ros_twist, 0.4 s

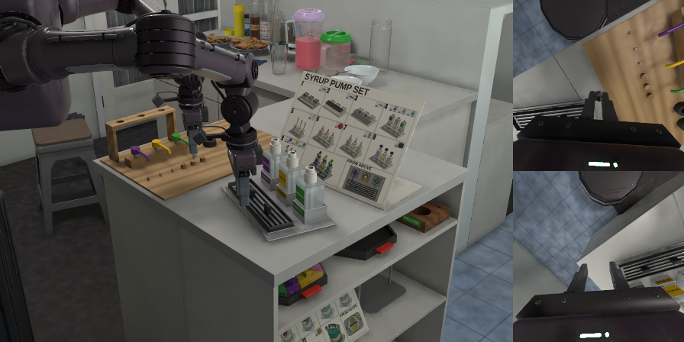R 491 -156 159, 0 0 -100, 4 100 0, 40. L 423 208 128, 0 0 -100, 3 100 0, 12. Base. Camera 280 -1323 783, 18 88 -43, 98 -21 -1

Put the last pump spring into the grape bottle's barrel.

right_twist: {linear: {x: 0.000, y: 0.000, z: 0.000}, angular: {x: 0.00, y: 0.00, z: 0.00}}
right_gripper: {position: 0.040}
left_twist: {linear: {x: 0.229, y: -0.049, z: 0.081}, angular: {x: 0.01, y: 0.00, z: -0.04}}
left_gripper: {position: 0.000}
cmd_vel: {linear: {x: 0.000, y: 0.000}, angular: {z: 0.000}}
